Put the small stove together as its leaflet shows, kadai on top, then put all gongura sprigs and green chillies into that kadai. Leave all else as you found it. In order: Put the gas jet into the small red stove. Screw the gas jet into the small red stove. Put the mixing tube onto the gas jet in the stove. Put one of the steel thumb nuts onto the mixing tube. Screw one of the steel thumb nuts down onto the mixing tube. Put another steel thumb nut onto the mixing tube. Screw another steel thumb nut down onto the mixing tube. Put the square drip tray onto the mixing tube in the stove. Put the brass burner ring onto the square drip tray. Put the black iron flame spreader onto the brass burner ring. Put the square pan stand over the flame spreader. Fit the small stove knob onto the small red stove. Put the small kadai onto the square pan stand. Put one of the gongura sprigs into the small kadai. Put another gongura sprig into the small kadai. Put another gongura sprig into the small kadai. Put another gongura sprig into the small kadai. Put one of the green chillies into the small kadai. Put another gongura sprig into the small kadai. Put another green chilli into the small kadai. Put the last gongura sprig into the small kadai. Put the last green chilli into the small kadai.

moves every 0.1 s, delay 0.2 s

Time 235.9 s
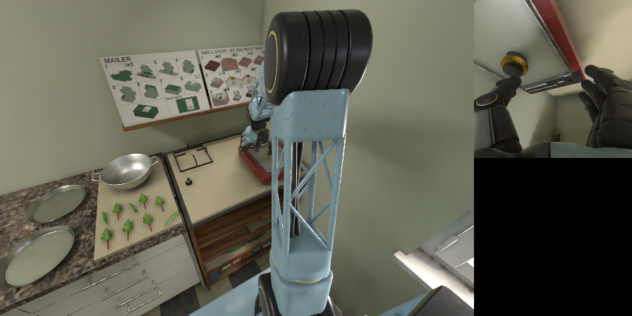C539 R525639449509588546401502514117t500426676i530567678m500567678r470567678e524513323

R468502501496494500500t500509500i500489500m500489500r500488500
R468503502496494500500t500510500i500489500m500489500r500489500
R468503502496494500500t500510500i500488500m500489500r500489500
R469504502496494500500t500510500i500488500m500488500r500489500
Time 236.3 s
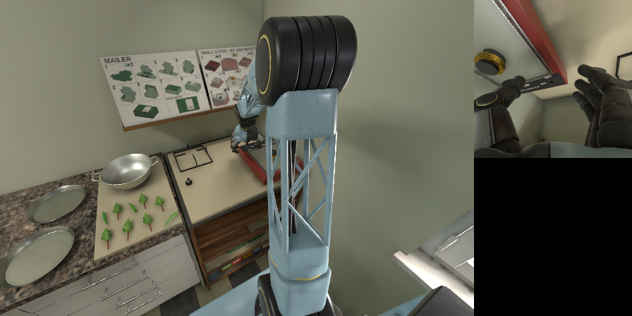C539 R511639450506591541400503506095t500435676i530554678m500554678r470554678e521514326

R469504502496493500500t500510500i500488500m500488500r500488500
R468505502496493501500t500510500i500489500m500488500r500488500
R469505501496493501500t500511500i500489500m500489500r500488500
R469506502496493501500t500512500i500494500m500490500r500494500
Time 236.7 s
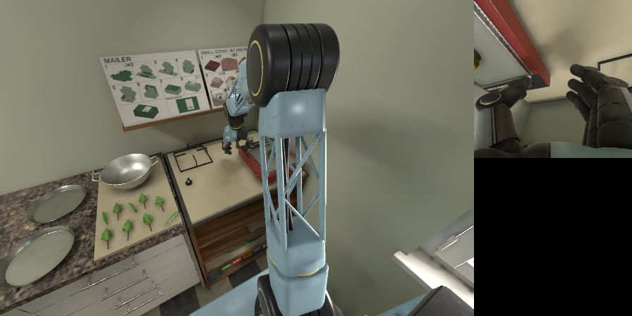C539 R496641451502593536400504495067t500447676i530538678m500538678r470538678e519517330

R469506502496493500500t500512500i500495500m500496500r500495500
R469506502496493501500t500512500i500496500m500497500r500496500
R469506501496493501500t500512500
R469506502496493501500t500501500i500499500r500499500
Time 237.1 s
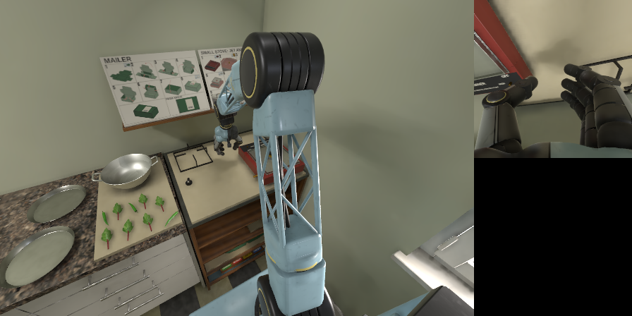C539 R483644451499595530401503485043t500460676i530528678m500526678r470528678e516520336

R469506502496493501500t500504498i500496499m500496499r500496499
R469506502496493501500t500502500i500499500m500499500r500499500
R470506502497493502500t500505500
R469507502497493502500
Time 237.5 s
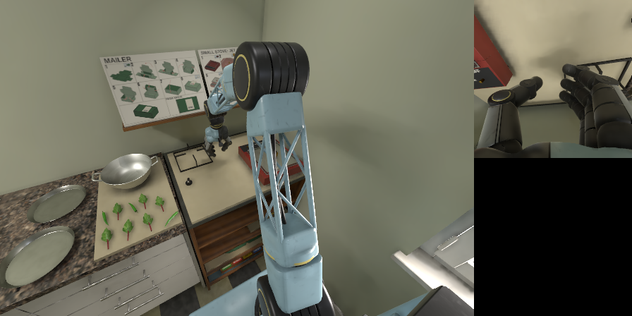C539 R470646452495597524403501475033t500468676i530525678m500524678r470524678e513523342

R469507502497494502500t500502500i500499500m500499500r500499500
R469507502496494502500t500506498i500496499m500497499r500497499
R469507502497493502500t500501500i500501500m500501500r500501500
R470508502497493501500
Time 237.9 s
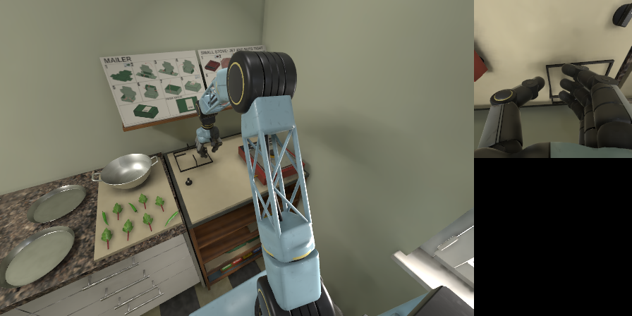C539 R457649452491598518406498466028t500472676i530524678m500524678r470524678e510528348

R469508502498494501500m500502501
R471510502498495502500
R473510502498496502500
R482506501
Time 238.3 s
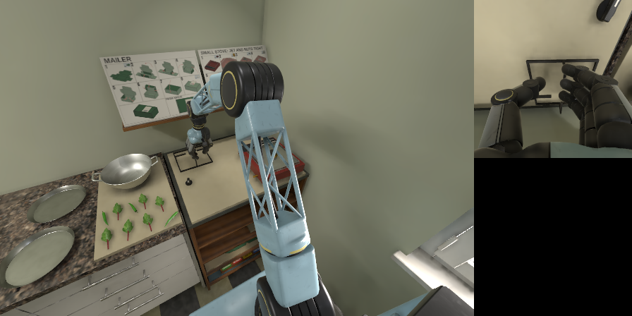C539 R444652453488598513410495457027t500474675i530524678m500524678r470524678e506534355

R492502500499499501500
R500499500
hold
R500501500
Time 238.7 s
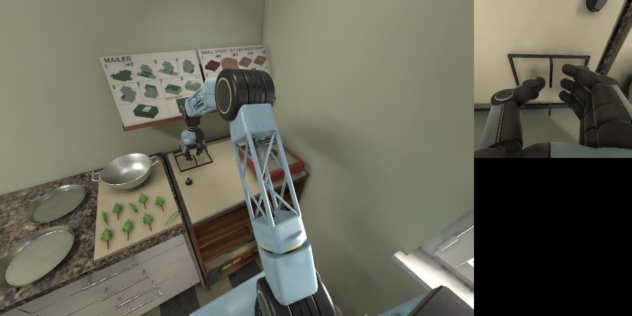C539 R436655453487599510411493454028t500473675i530525678m500525678r470524678e503538359

R500507501
R501517502501500500500
R500521502
R499517501
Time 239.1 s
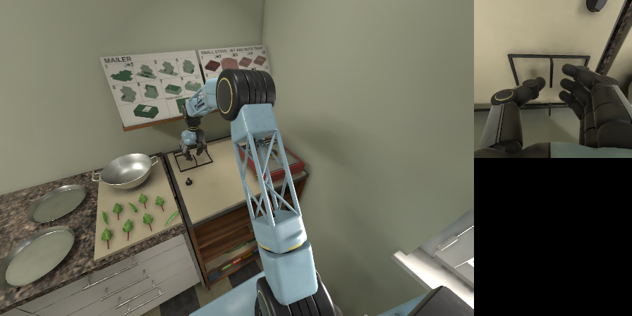C539 R436655454486598510412492454028t500473675i530525678m500525678r470524678e503538359

R500509501
hold
hold
Rm500499500
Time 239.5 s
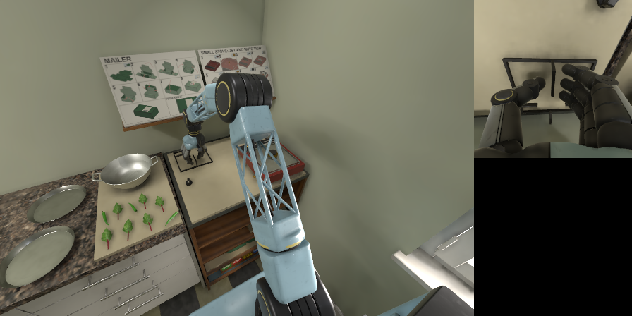C539 R436663454486598511412492454028t500473675i530525678m500525678r470524678e502541362

R500500500t500504500i500496500m500495500r500496500
Rm500495500
Rt500504500i500496500m500495500r500496500
Rt500504500i500496500m500495500r500496500
Rt500504500i500496500m500495500r500496500
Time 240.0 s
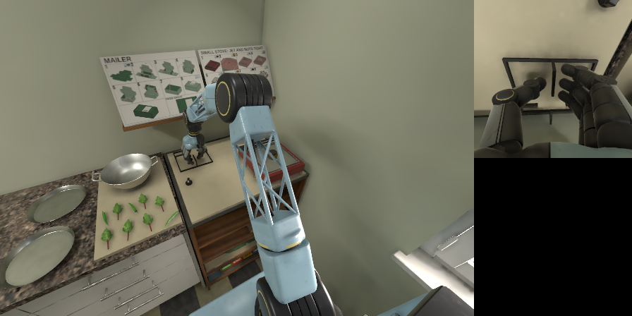C539 R436663455486598511412492454022t500476675i530522678m500521678r470522678e502541362

Rt500504500i500496500m500495500r500496500
Rt500504500i500496500m500495500r500496500
Rt500504500i500496500m500495499r500496500
Rt500504500i500496500m500494499r500496500
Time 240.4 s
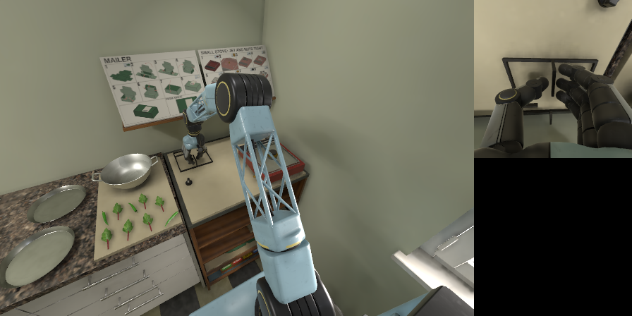C539 R436663455486598511412492454013t500480675i530518678m500516678r470518678e502541362

Rt500504500i500496500m500499500r500496500
Rt500504500i500495500r500495500
Rt500499500i500495500r500495500
Rt500499500i500500499m500499500r500499500
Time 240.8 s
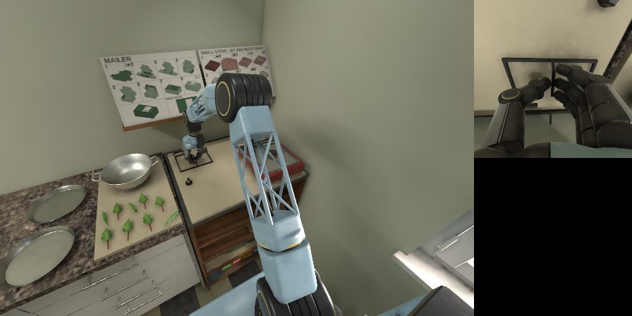C539 R436663454486598511412492454004t500484675i530514678m500512678r470513678e502541362

Rt500507497i500497498m500495498r500496498
Rt500517493i500493497m500491496r500492496
Rt500523489i500489496m500487495r500488495
Rm500488495r500488495
Ri500489496
Rm500488495
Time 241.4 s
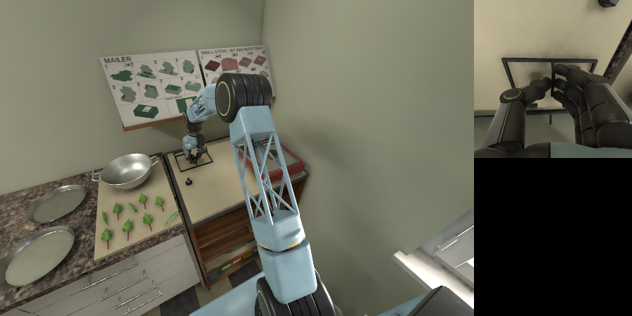C539 R436663455486598511412492454000t500487675i530510678m500511678r470511678e502541362

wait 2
R502498497499500499500
R505495493497501498500
R510490490495501497500
R516487487492502496500e501495495
R520484487490502495500
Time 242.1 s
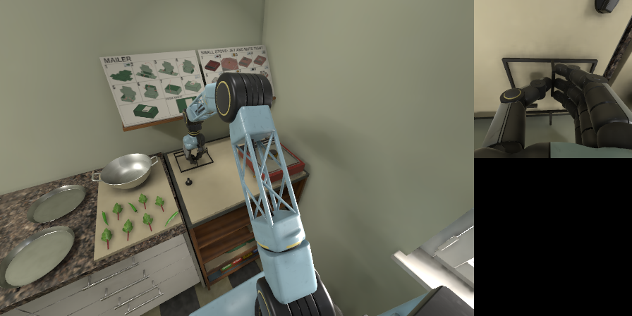C539 R437662453488599508411492455000t500487675i530510678m500511678r470511678e503541361

R522482487489501495500
R524481488487501494500
R525481488486501494500
R524482490486500493500
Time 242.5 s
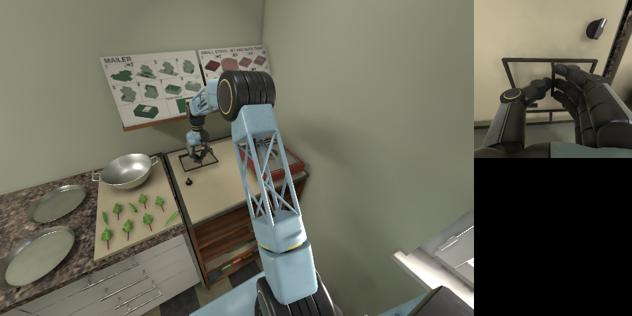C539 R445657448493600497410493457000t500487675i530510678m500510678r470511678e504539360

R524482490486500493500
R523482491486500493500
R523481492487500494500
R524480492487500494500
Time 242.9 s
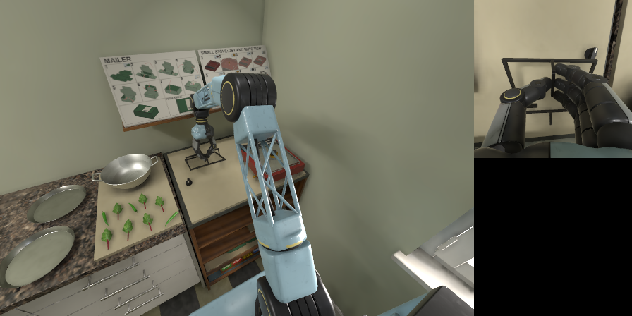C539 R456648442503597476409493459000t500487675i530510678m500510678r470511678e505541363

R525479491488500494500
R526477490491500495500i500489495r500487494
R527473488495500497500
R528470486497500499500
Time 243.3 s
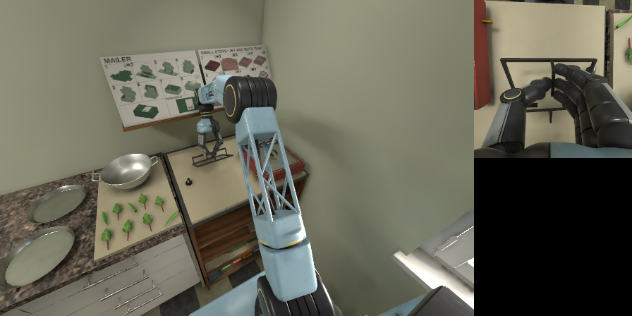C539 R466640438511591460408494461000t500487675i530510678m500511678r470511678e507544366

R528469487
R529470489
R530469490
R533471491
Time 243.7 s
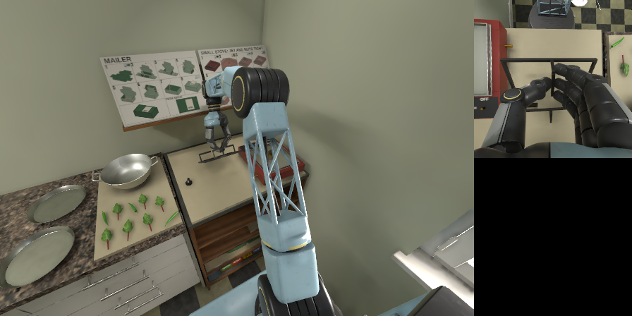C539 R478628433512589456408493461000t500487675i530510677m500510678r470511678e512538361

R536473494
R539478497
R542481499
R544485503
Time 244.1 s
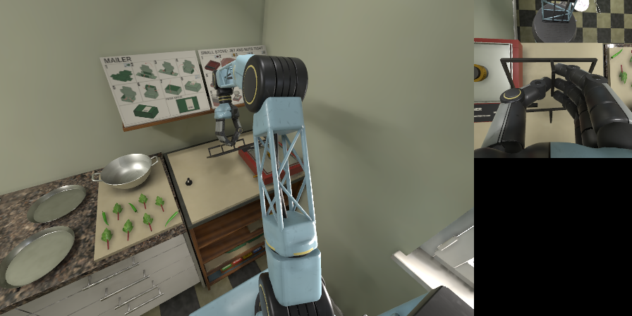C539 R490618430512589456408493461000t500487675i530509677m500510678r470511678e519530354

R546488507
R547493512
R549496516
R549498518
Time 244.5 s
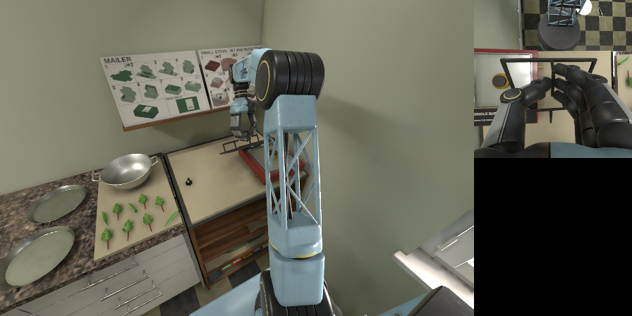C539 R511612432512589456408493461000t500487675i530510677m500510678r470511678e525528351

R549499518
R549499518
R549499518
R544503516
